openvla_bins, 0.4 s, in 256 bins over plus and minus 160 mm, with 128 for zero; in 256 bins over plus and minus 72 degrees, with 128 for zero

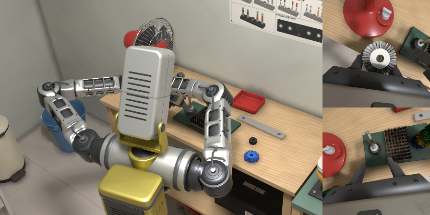R 79 -5 1860, 43 42 80, 76 32 -57, 63. L -68 -13 1901, 31 37 87, 90 19 -40, 56. Base. Camera 1247, -11 -78 -62

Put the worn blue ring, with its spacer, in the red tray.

157 133 172 129 128 129 147 128 129 128 128 129 128 107 128 128 128
